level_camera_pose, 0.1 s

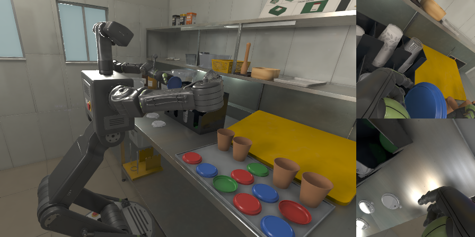R 57 266 1001, -71 20 68, 21 98 -6, 71, tips 16 -12 123, 15 105 124, 6 43 74, -10 40 66, -21 40 59. L -13 212 1133, 47 31 -83, -83 -17 -54, 64, tips 15 7 125, 15 -100 125, 6 -45 66, -10 -41 59, -22 -40 53. Base. Camera 512, 2 36 93, 100 -6 0
R514567500429520568521598494071t500500500i500500500m500500500r500500500l500500500 L497553533547531417417483446064t500500500i500500500m500500500r500500500l500500500 B500500500

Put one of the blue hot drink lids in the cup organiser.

R515570488430536562533593484072i500501500 L489549536540544420414489451048t500493502i500507502
